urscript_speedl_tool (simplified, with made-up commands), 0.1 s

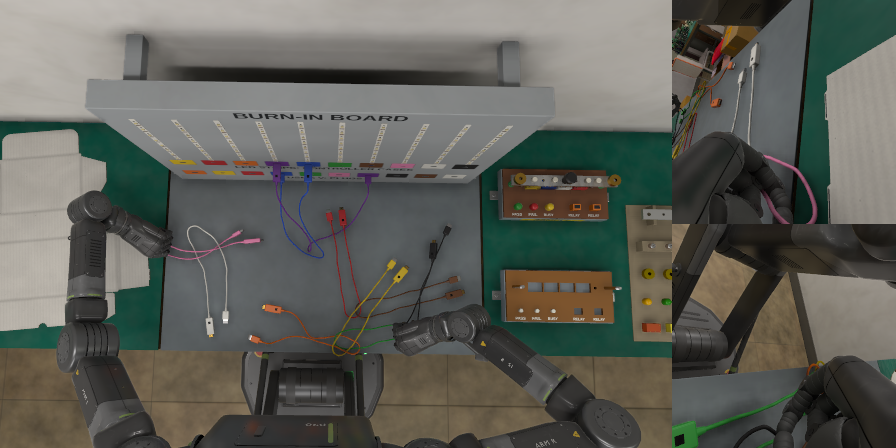R 176 1244 -105, -23 94 26, -74 0 -67, 0, tips 18 40 107, 19 51 109, 6 45 62, -10 44 55, -22 42 51. L -430 1271 123, 27 94 21, -63 0 78, 0, tips 16 -42 107, 19 -51 108, 7 -45 63, -10 -43 56, -22 -42 51. Base. Camera 1275, 1 99 13, 100 -1 0

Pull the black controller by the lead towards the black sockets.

right: speedl(in_tool([-0.004, 0.006, -0.003, 0.00, 0.00, 0.00]), a=5)
right: rq_move(255)
right: set_thumb([-0.010, -0.040, 0.030])
right: set_index([-0.010, 0.040, 0.030])
right: set_middle([0.000, 0.009, -0.010])
right: set_ring([0.000, 0.000, 0.000])
right: set_little([-0.005, 0.012, -0.016])
left: speedl(in_tool([0.000, 0.000, 0.000, 0.00, 0.00, 0.00]), a=5)
left: rq_move(255)
left: set_thumb([0.000, 0.000, 0.000])
left: set_index([0.000, 0.000, 0.000])
left: set_middle([0.000, 0.000, 0.000])
left: set_ring([0.000, 0.000, 0.000])
left: set_little([0.000, 0.000, 0.000])
set_base([0.000, 0.000, 0.00])
